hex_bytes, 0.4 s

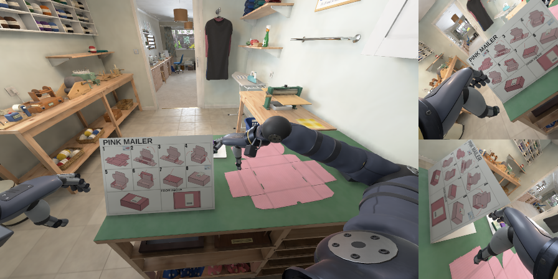R 65 369 398, -13 99 11, -77 -17 61, 96, tips 15 -12 123, 21 105 124, 4 106 125, -13 107 122, -28 104 102. L -345 337 196, 1 97 24, -5 24 -97, 64, tips 15 -8 125, 21 -86 125, 4 -86 125, -12 -87 122, -27 -89 109. Base. Head -25 35. Camera 557, 0 57 82, 100 0 0

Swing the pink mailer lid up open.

9068D87E873E8197C500080080080080080080080080080080080080080080080080080080080080080054B800800800800800800800800800800800800800800800800800800800800
